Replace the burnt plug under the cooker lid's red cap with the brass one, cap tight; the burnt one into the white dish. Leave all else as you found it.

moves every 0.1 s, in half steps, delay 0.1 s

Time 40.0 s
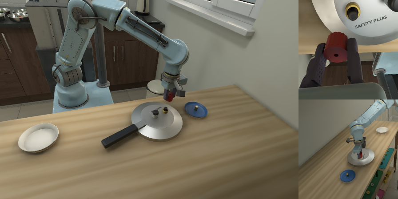C539 R533606389500600500415500448032e456531401

R525530573
R516550547
R508562524
R502562508500500500500
R500550500
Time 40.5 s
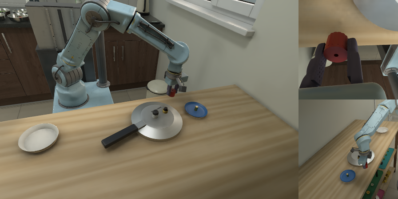C539 R538615406500600500415500448032e463534405

R500532500e512506501
R500520500
R500516500
hold
hold
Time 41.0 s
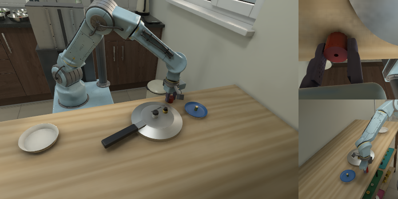C539 R538625406500600500415500448032e466536404

R500502500499500502511
hold
hold
hold
hold
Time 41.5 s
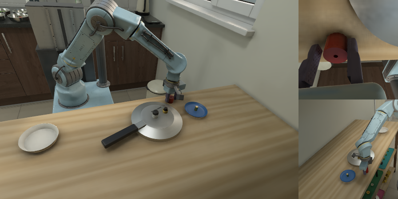C539 R538625406500600499415499448043e466536405

hold
R497488498
R493472495
R495446497
R497428493
R492420476500504500500
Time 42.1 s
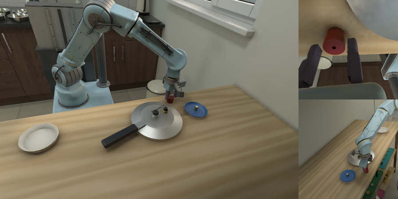C539 R537619405500600499415499448043e464534405

R484428453500508500489
R475456430500514500500
R469484414502516501500
R468500408502516501500
R473504419500514500500
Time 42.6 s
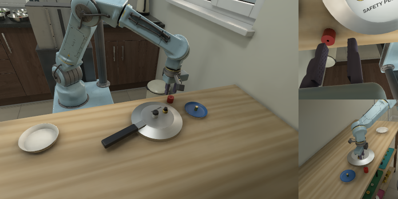C539 R532604390500600500410500456032e456530403

R483514447500510500500
R490522472500506500500
R497518491
hold
hold
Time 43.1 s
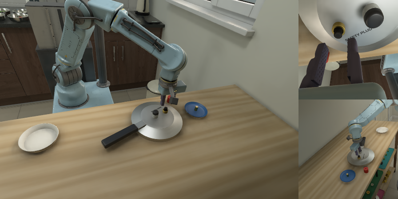C539 R528607378500600500407500463032e454531398

hold
R505514503500500500492
R510526507
R511532505
R505528503
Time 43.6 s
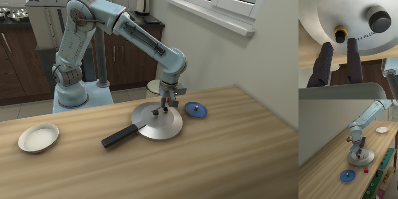C539 R530611379500600500407500463024e455532397

R504522501
R503514502
R503506502
hold
hold
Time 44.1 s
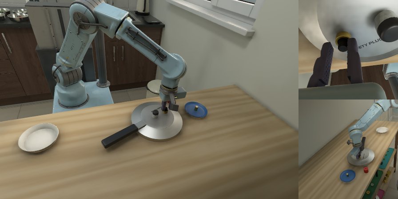C539 R531615379500600500407500463024e457534396

R500500500500500500476
hold
hold
hold
hold
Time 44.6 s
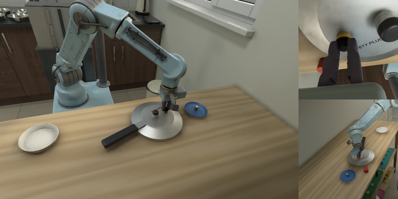C539 R531615379500600500407500463013e458534396

hold
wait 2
R500488500
R500472500
R501456498
R495446497500502500500
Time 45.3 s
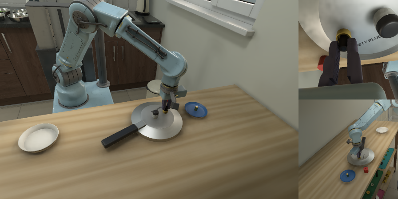C539 R531613379500600500407500463013e457533397

R471446490500508500500
R443452481500514500500
R420472472500522500500
R409492470500524500500
R408500469500524500500
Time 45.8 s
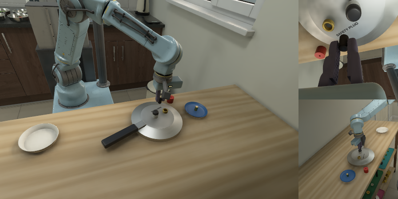C539 R520601375500600500404500473013e446526401

R406500467502526501500
R406502467501526503500
R408502469499524502500
R406500467500524500500
R408500469500524500500
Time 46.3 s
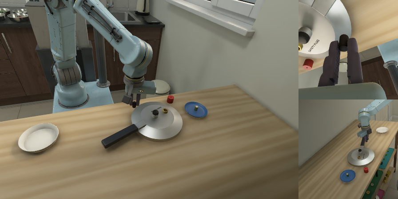C539 R495601366500600500400500496013e431519406

R408502469500524500500
R408502469500524500500
R406500467500526500500
R406500467499526502500
R408502469499524502500
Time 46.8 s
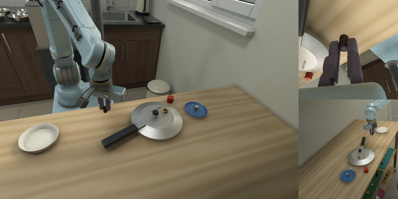C539 R469601357500600500402500519013e420516413

R409502467502524501500
R410500468502524501500
R409502470500524500500
R408502469500524500500
R406502467499526502500
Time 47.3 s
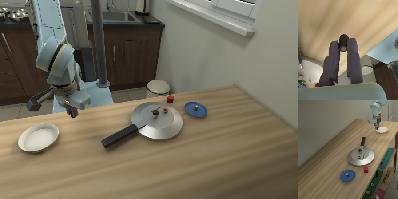C539 R444602349500600500409500541013e415515415

R409506467499524502500
R414516470500522500500
R431538477500518500500
R452556485500512500500
R478552493499506502500
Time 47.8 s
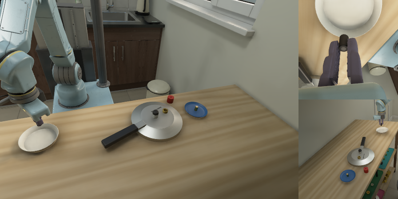C539 R421606341500600500420500560013e411516411

R494540498
R500522500
R500508500
hold
hold
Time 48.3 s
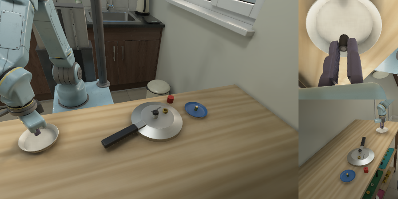C539 R418615339499600500421500562013e411517405

R500514500
R500528500
R500530500
R500524500
R500518500
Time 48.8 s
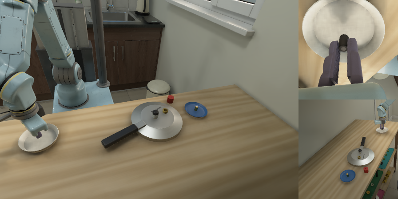C539 R418620340499600500422500562013e411518403

R500514500e507504493
hold
hold
R500500500
hold
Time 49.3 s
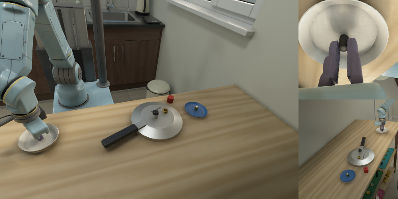C539 R418623340500600500421500562013e412519401

R500500500501500498515
hold
hold
hold
hold
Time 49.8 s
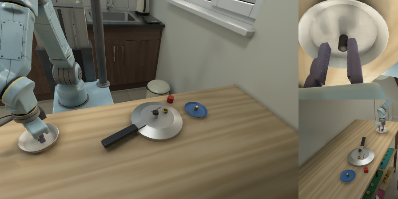C539 R418623340500600500421500562028e412519401

hold
R498488503
R495470504
R496442502
R505426503500500500508
R536428515
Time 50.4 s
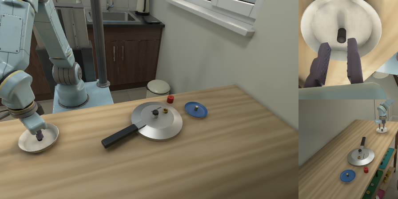C539 R417616340500600500421500562028e411517405

R568442525
R590466532
R597490535
R602500538
R604500539
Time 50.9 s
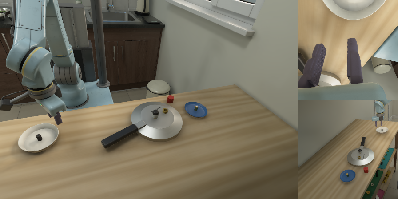C539 R435603347500600500421500562036e413515415

R604500539
R603502537500500500500
R605500538
R602500538
R602500538
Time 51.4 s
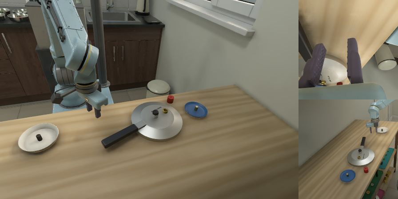C539 R464603358500600500421500562036e419516415

R602500538
R605502538
R604502539
R602500538
R605500538
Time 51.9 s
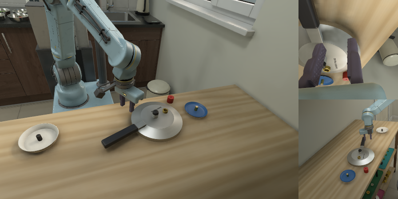C539 R491604368500600500421500562036e430519409

R605500538
R601500537
R602500538498500499500
R602502538
R604502539
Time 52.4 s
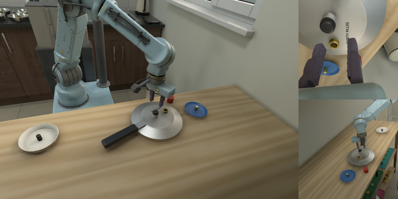C539 R519603379500600500422500562036e447526404

R601502537500500500500
R602500538
R602502538
R601508537
R594518535
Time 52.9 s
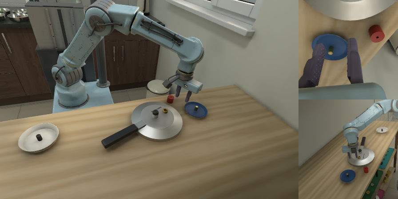C539 R548603389500600500422500562036e469539404

R577532529
R560544522
R540544513
R526536508
R511518502
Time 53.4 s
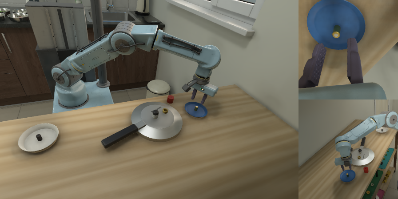C539 R567612397500600500422500562036e486555407

hold
hold
hold
R506512495500500500490
R510526490
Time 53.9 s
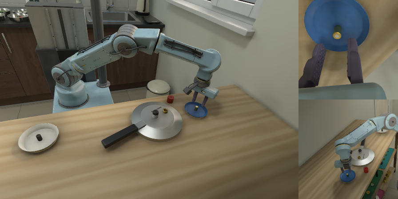C539 R568615397500600500422500562036e488557407

R508532491
R505526496
R504520498
R504514498
R502506497
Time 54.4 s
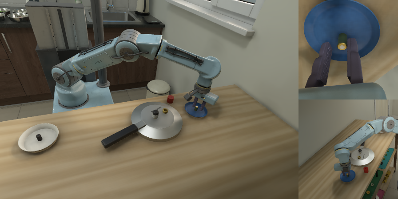C539 R570622395500600500422500562026e490561406

hold
hold
R500500500500500500474
hold
hold
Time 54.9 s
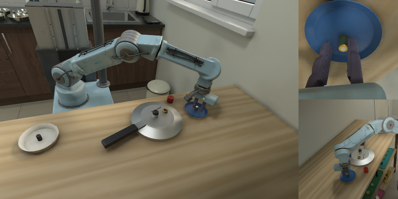C539 R570622395500600500422500562022e490561405

hold
hold
hold
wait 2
R497482501
R492462497
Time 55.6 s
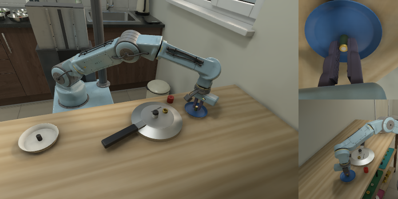C539 R570622395500600500422500562013e490561405

R485436494
R473420489500496500500
R454426483500480500500
R438444477500462500500
R431470473502452501500
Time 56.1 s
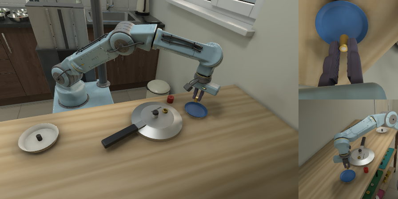C539 R564606393501600500418501557013e483552405

R430490472502446501500
R430500472500446500500
R430498474500446500500
R431498473500446500500
R433502471500446500500
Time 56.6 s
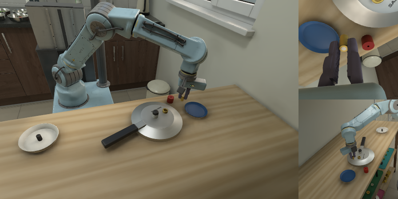C539 R545602385500600500401500512013e466538399

R439510476502452501500
R449520480502460501500
R470530487500476500500
R488532497500490500500
R500524500
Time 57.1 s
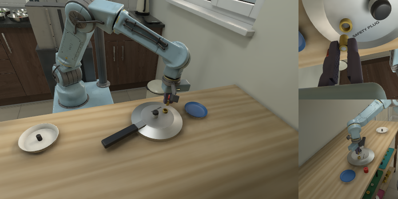C539 R531606379500600500404500472013e454533395

hold
hold
hold
R500508500
R500518500
R500522500
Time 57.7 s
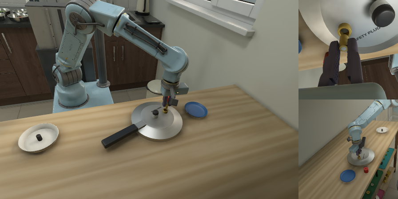C539 R531610379500600500404500471013e455534394

R500518500
R500516500
R500516500
R500510500
hold
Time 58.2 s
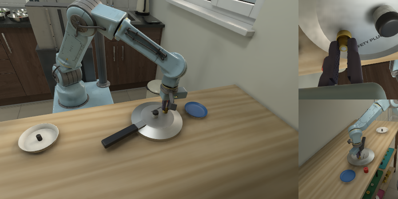C539 R531615379500600500404500472013e456535393

hold
R500500500500500500512
hold
hold
hold
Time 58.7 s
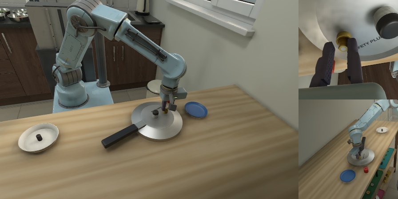C539 R531615379500600500404500472025e456535393

hold
hold
R497490498
R494478498
R497462508500496500500
R504456522500490500523
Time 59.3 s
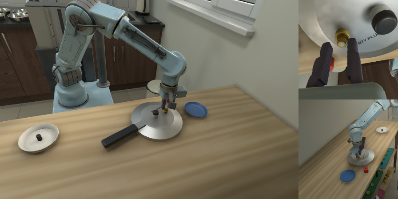C539 R530612379500600500404500471025e455534394

R513470548500482500500
R520490570500474500500
R524500582500470500500
R521504580500472500500
R518518566500476500500
